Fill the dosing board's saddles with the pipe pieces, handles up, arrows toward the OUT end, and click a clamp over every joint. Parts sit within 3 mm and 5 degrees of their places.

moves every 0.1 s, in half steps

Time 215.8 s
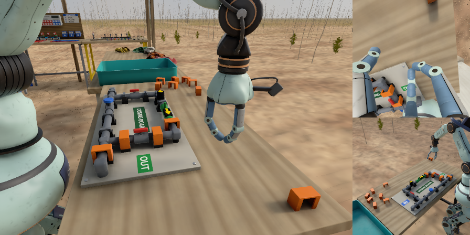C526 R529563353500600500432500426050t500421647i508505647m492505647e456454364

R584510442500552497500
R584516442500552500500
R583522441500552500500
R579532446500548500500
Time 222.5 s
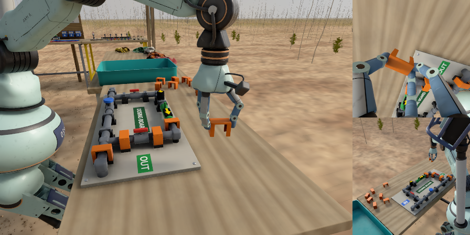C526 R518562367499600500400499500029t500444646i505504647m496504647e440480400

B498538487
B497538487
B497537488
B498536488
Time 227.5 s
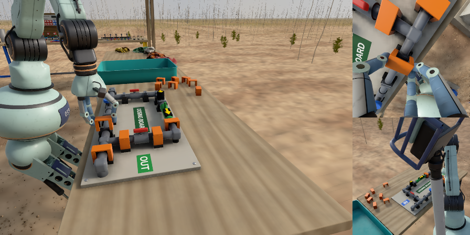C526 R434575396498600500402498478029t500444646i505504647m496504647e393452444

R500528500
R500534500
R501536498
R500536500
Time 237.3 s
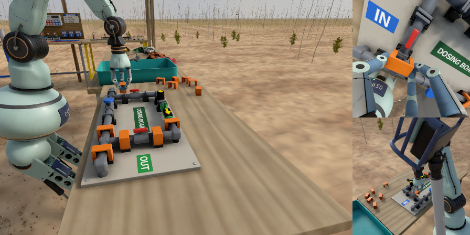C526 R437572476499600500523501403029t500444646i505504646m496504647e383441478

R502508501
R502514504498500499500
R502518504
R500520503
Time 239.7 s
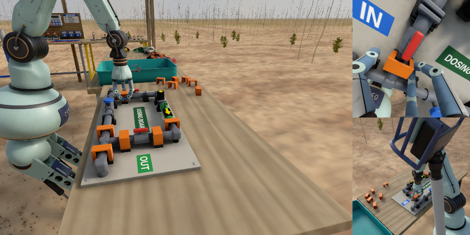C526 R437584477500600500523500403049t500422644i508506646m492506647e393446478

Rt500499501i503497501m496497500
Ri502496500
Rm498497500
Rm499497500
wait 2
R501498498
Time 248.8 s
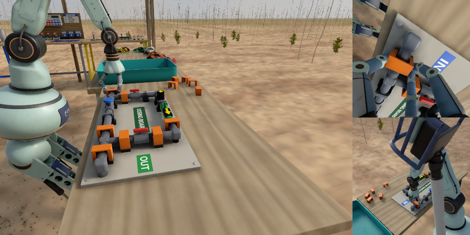C526 R424582496501600500597500522029t500443646i504503647m495503647e384442485

R502534501
R500532500i459476451m542476450
R500520500
R498508499
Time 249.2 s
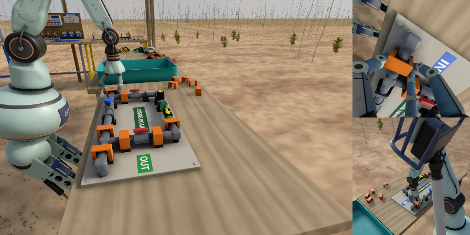C526 R424583496499600499597501523029t500443645i504503646m495503646e386443485

R498506499
R500506500
hold
hold
Rt500502501i485491488m516491487
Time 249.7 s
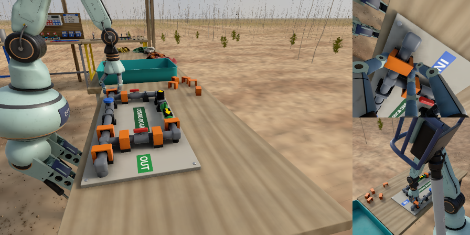C526 R424582496500600500597500522029t500443645i504503646m495503647e385443485

Rt500485500i504502500m496502500
Rt500484499
R496506499t500482498
Rt500490499
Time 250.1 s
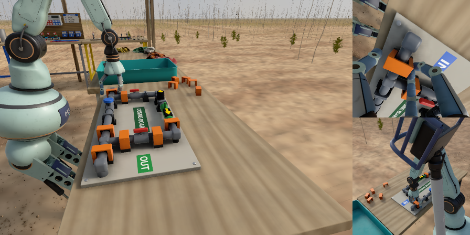C526 R424583496501600500597499522047t500424644i508505646m492505647e385443485

Rt500494501i502501501
Rt500497501m498500500
Ri503500501
Ri502499500
Rt500501501i500499500m498499501
Rm499499501
Rt500501500i498499499m500498501
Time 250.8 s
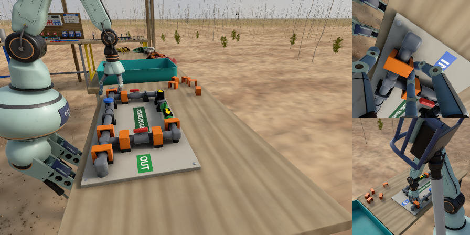C526 R424583496501600500597499522052t500420646i509505647m490505647e385443485

Ri497498499m502498500
R503498500i496498498m503498499
R504492501m504498498
R504474501i498499499m504499498
R502458501i501501500m501501499
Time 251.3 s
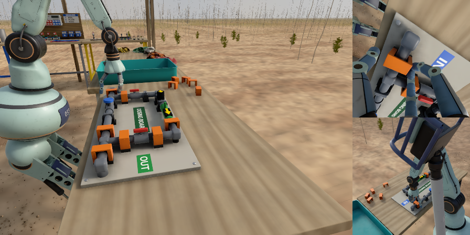C526 R425581496501600500597499522048t500420645i507504646m492503647e383442484

R506448505500502500500t500501501i502501501m499501500
R517446511500506500500m499501500
R541450526500512500500
R565458541502518501500
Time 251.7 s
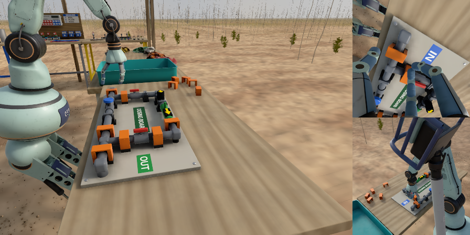C526 R429569499501600500598499518049t500421646i508505647m492505646e376439483

R586468553502522501500
R596476559500524500500
R598486560500524500500
R598490560500526500500
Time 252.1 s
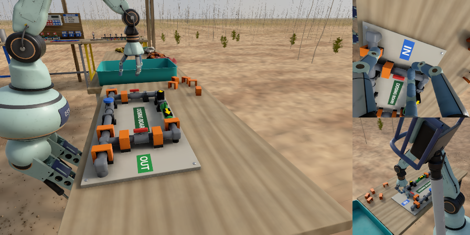C526 R449564511500600500600500500049t500421646i508505647m492505646e387444488

R597496562501526498500
R598500563501526498500
R600504562501526498500
R600510562501526498500
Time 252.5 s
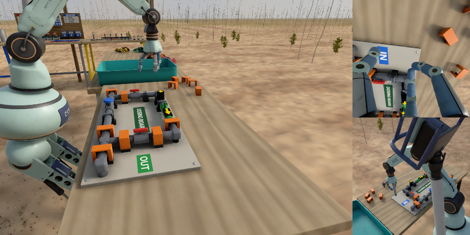C526 R471563524500600499598500480049t500421646i508505647m492505646e402456496

R600516562501526498500
R596522559501524498500
R592532555501522498500
R579540549501520498500
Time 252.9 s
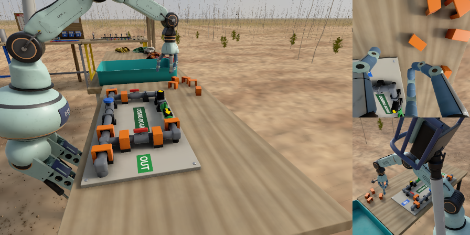C526 R492568537499600500593501462049t500421646i508505647m492505646e417476504

R556546536501514498500
R533546520501508498500
R515536507
R504524501
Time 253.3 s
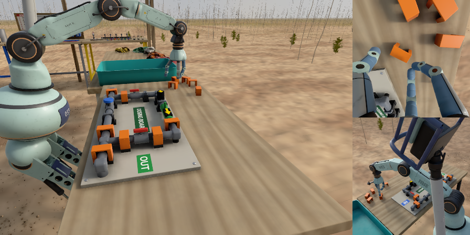C526 R500577542499600500590501456049t500421646i508505647m492505646e424491508

R502514501
hold
R500502500
hold
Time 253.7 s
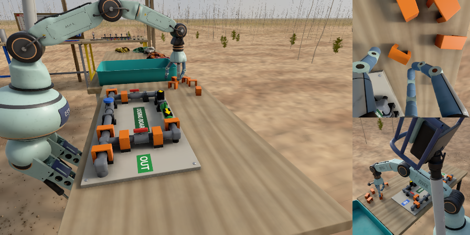C526 R500579543499600500590501456049t500421646i508505647m492505646e424491508

hold
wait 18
R500508500
R500518500
R500528500
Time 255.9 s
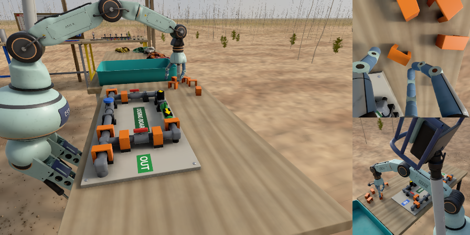C526 R500581543499600500590501456049t500421646i508505647m492505646e425492508

R499532502
R496528502
R493522502
R495512503
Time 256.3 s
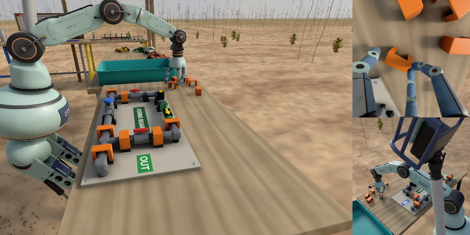C526 R499587543499600500590501456049t500421646i508505647m492505646e425494509

hold
R500500500
hold
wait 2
Rt500517500i496498500m504498500
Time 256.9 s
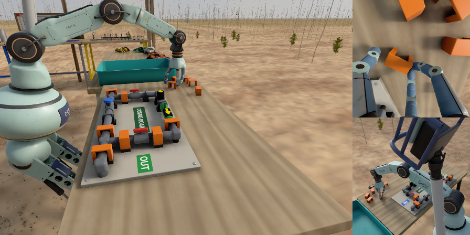C526 R499588543499600500590500456049t500422647i508505647m492505646e425494509

hold
Rt500515500i496498500m504498500
Rt500510499
R500496500t500505500
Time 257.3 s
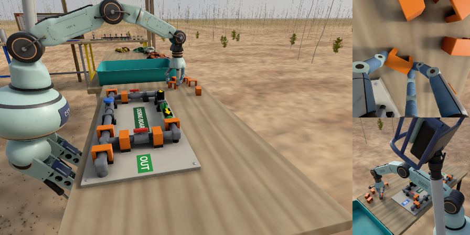C526 R499588543499600500590501456035t500440646i507504648m493504648e425494509

R500490500t500520499i480489485m520489485
R497474497501498498500t500536494i465480466m534480466
R492456491t500548488i458476449m541476450
R478436474500494500500i459476451
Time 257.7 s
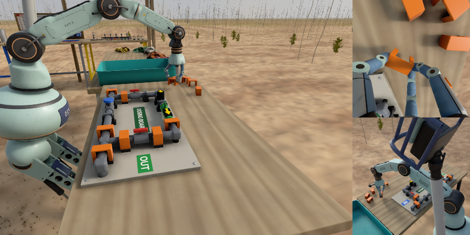C526 R498582542500600501590500457030t500443646i505503646m495503646e423489508

R460426454499488502500t500547487m541476451
R444428436500484500500
R432440423500480500500i459475451
R425454415499478502500
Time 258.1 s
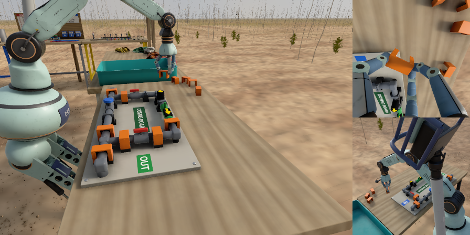C526 R485566527501600501595499469029t500444646i505504647m496504646e413468499

R421462411499478502500
R419472410499476502500
R420478408499476502500
R420484408497476503500
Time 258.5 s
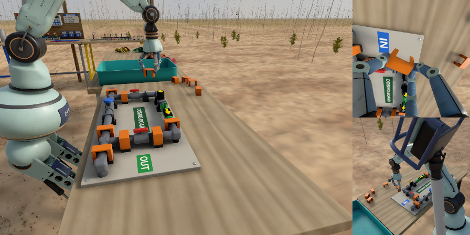C526 R468560508501600501599499486029t500444646i505504647m496504646e398451489

R419488407497476503500
R419496410499476502500
R417500408499476502500
R419506407499476502500
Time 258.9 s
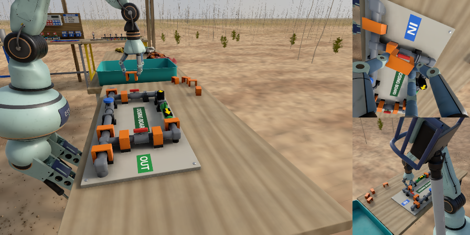C526 R452559490501600501600499502029t500444646i505504647m496504646e384442481

R420512408499478502500
R425522412499478502500
R431530420499478502500
R450538441499484502500
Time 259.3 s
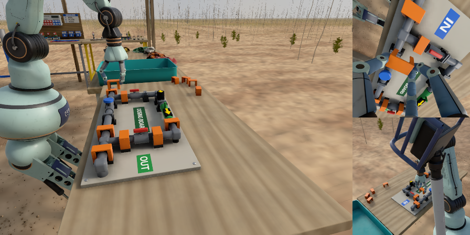C526 R434565470500600501598499520029t500444646i505504647m496504646e375438477

R468542463497492500500
R486538483497496500500
R495526496499498502500
R500514500
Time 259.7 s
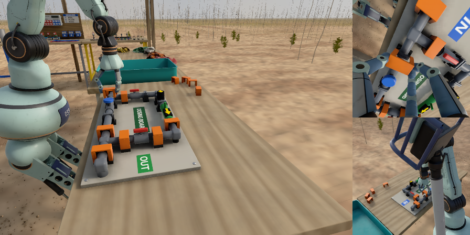C526 R431572467500600501597500523029t500444646i505504647m496504646e378439475

hold
hold
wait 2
R498504499500502500500
R498508499500504500500
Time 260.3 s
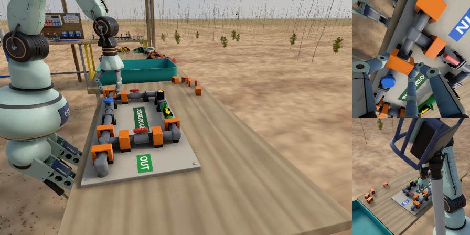C526 R431572467500600500597500523029t500444646i505504647m496504646e379439475

R498512499
R500516500
R500522500
R500526500
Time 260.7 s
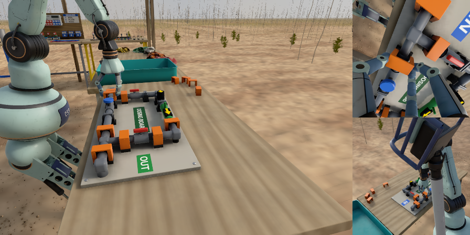C526 R431576467500600500598500522029t500444646i505504647m496504646e382441475

R500532500
R500536500
R500538500
R500536500
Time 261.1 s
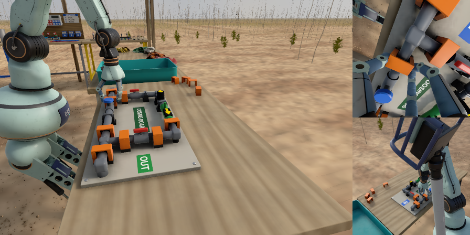C526 R431582466500600500598500521029t500444646i505504646m496504646e388444474

R500536500
Rt500546488m540475452
R500520500
R500508500
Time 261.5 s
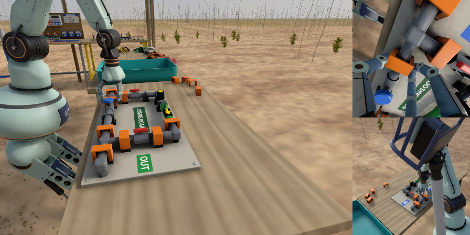C526 R431583466498600500598502521029t500444645i505504646m496504646e389444474

R500506500
hold
hold
Rt500501502i485490489m514491490
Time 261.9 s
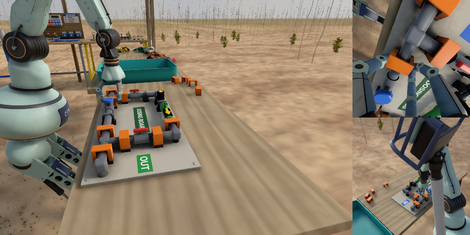C526 R431582466499600500598501521029t500444645i505504646m496504646e389444474

Rt500485500i504501500m496501501
Rt500483499
R497506500t500481497
Rt500489499m498501500
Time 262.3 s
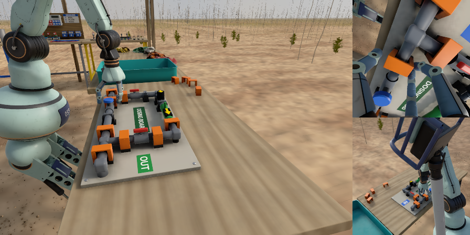C526 R431583466500600500598500521047t500424644i508505646m492505647e389444474

Rt500494501m497500500
Rt500497502i501500501m497500500
Rt500499501i502500501m497499500
Ri502499501
Rt500501500i500499500m501499500
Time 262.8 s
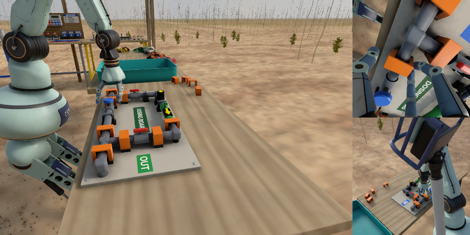C526 R431583467500600500598500522052t500420646i509505647m490505647e389444474

Rm503499500
Ri498499499m504499500
Rm505499500
R502498501i497499498m504499499
R504492501
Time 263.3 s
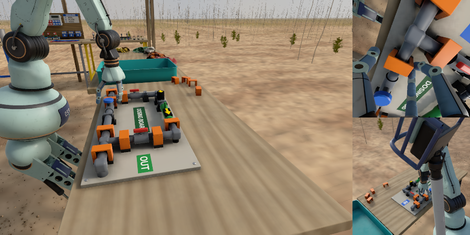C526 R431583467500600500598500522049t500420646i508505647m494505647e389444474

R504478501m500499498
R500462500t500501500i500501500m498500499
R498446499t500501501i501500501m498501500
R500434500
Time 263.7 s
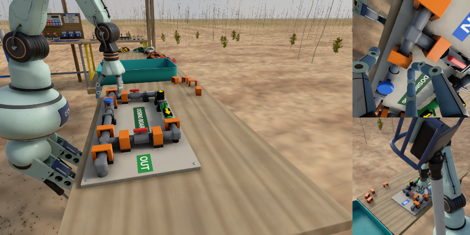C526 R432575467500600500598500522049t500421646i508505646m492504646e382441475

R500436500
R500444500
R500460500
R500478500
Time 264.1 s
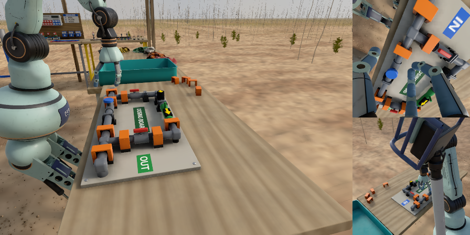C526 R432564467500600500598500522049t500421647i509505647m492505646e372437476

R500490500
hold
hold
hold
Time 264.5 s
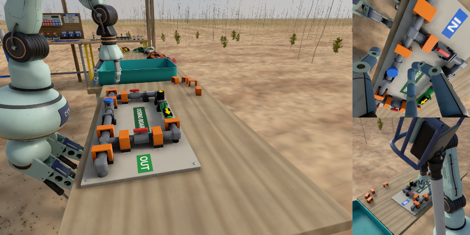C526 R432562467500600500598500522049t500421647i509505647m492505646e371437476

B504500500
B516501500
B532503500
B545505501
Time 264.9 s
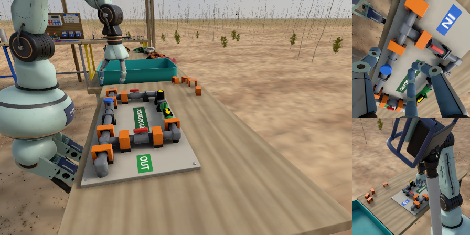C526 R437561468501600501598499522049t500421647i509504647m492505646e378437478

B549505501
B545505500
B533503500
B517502500
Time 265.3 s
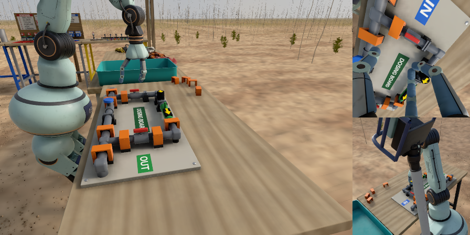C526 R458562476500600500598500522049t500421647i509504647m492505646e396437484

hold
hold
hold
hold
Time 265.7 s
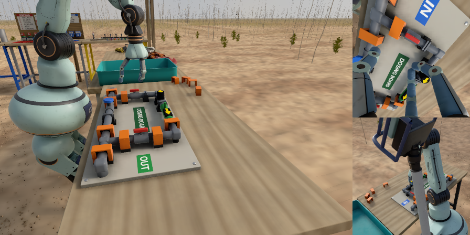C526 R456562475500600500598500522049t500421647i509504647m492505646e396437485

hold
hold
hold
R503496500
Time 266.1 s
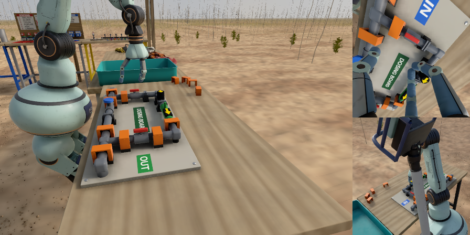C526 R457562475500600500598500522049t500421647i509504647m492505646e396437485

R506492502
R507480511500494500500
R508468525500488500500
R515466548500476500500
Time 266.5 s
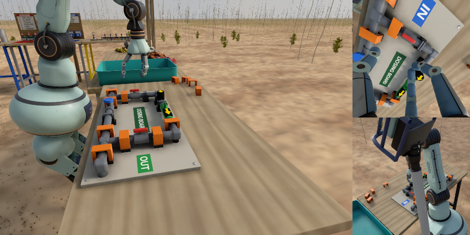C526 R459557479500600500596500528049t500421647i509504647m492505646e394436485

R522468570500464500500
R527474587500456500500
R529482594500452500500
R531488598502448501500
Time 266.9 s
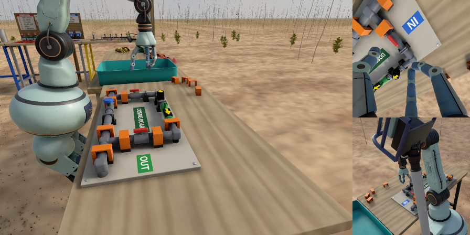C526 R465552498500600499581500559049t500421647i509504647m492505646e395436488

R532492596502450501500
R533496598503450500500
R531500598503450500500
R531504598501450498500
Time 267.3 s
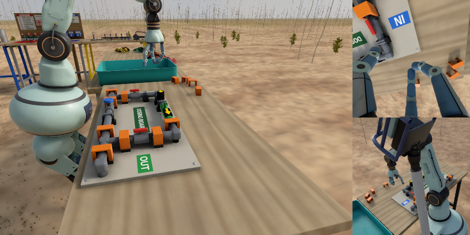C526 R472551520499600500553501585049t500421647i509504647m492505646e403439493

R531506598501450498500
R531508598503448500500
R531510598503450500500
R532514596501450498500
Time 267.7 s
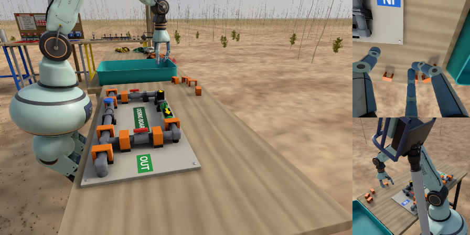C526 R478552538499600500522500597049t500421647i509504647m492505646e412445502

R532520596501450498500
R532524596501450498500
R529528594501452498500
R529534594501454498500
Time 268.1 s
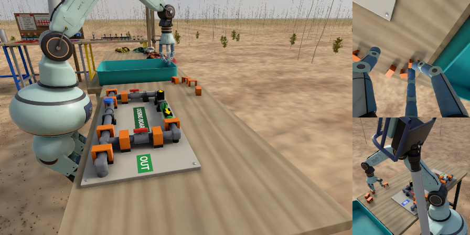C526 R485558562500600500480500598049t500421647i509504647m492505646e422455514

R528542591503454500500
R526556581502458501500
R522564568501464498500
R517564545501476498500
